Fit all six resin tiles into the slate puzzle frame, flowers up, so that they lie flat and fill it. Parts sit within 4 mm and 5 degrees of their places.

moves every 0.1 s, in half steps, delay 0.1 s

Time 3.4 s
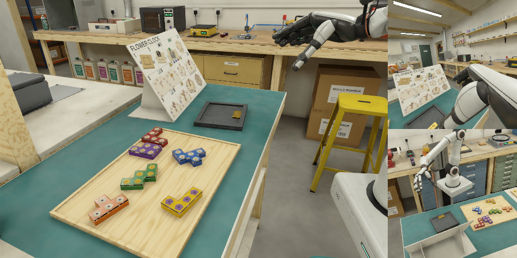C529 R576545461425564516488464592136t521485675i530648677m506649678r482650673l460647646e614479329

hold
Ri499500500m500498500
Ri497500500m500473498r500485502l500497502
Ri494500500m501437479r501441491l502469509
Ri493500499m502424446r502417458l509424494
Rm503446440r503431425l510415454
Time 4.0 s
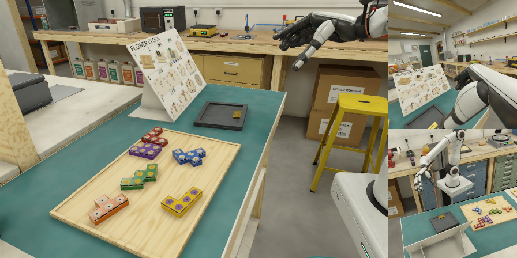C529 R576545461425564515488464592118t521484675i525648677m506599665r483606670l462625654e614479329

Rm502478458r502470436l506447436
Rm501495484l501487453
Rm500499491r501500492l500501479
Ri500501500m500500494r501500497l501501493
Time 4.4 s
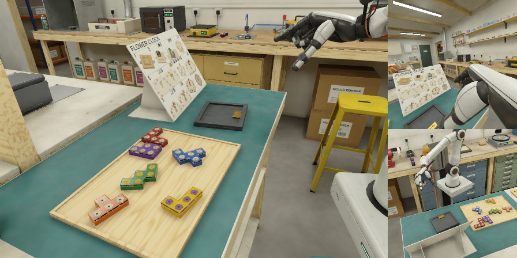C529 R576545461425564516488464592097t521484675i522643678m509562611r485557596l469555591e614479329

R488500494499496498500t500506501i500496500l501501495
R469502486498492497500t500511501i500490500
R452504479498488494500t500513501i500488500m500500499
R440504473498484494500t500513500i500489500
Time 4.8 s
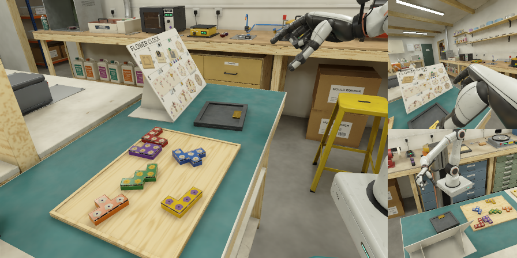C529 R571545459426566512484465592084t522493676i522635678m509562606r486557594l470556585e615479329

R430506467497480492500t500512500i500488500
R418508461496476491500t500512500i500488500
R412510459496474491500t500513500i500489500
R407510457496474491500t500512500i500490500
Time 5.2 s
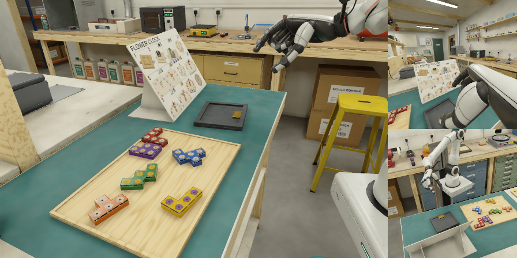C529 R555547451429571499467469589061t522509677i522620678m509562605r486557594l470556585e620479328

R407514457496474491500t500511500i500495500
R405514457496474491500t500503500i500496500
R405518457496474491500t500503500
R403518455496474491500i500496500r500500499
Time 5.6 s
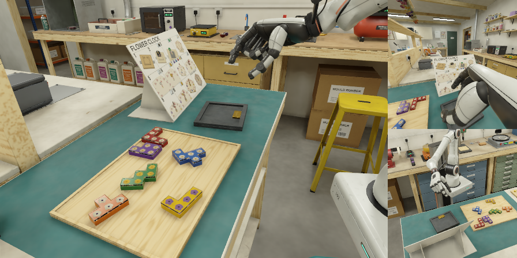C529 R535551441437576483448476582046t522520677i522612678m509562605r486557594l470556585e625477335

R407520457497474492500t500510499i500489499m500500496r500500496l501500497
R407522457495474494500t500503500i500498500m501500500r499500500l501500500
R405526457494474492500t500499500i500504500m500500501l500500501
R406528455496476491500i499507500r500500502
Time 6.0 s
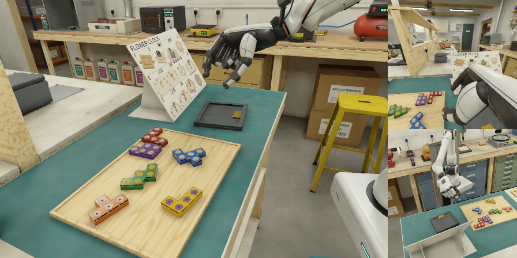C529 R515556430448579468431483570037t522525676i522606678m509562604r486557593l470556584e624475347

R407532457497476492500
R409534459495476494500
R409540459495476494500
R411544459495478494500
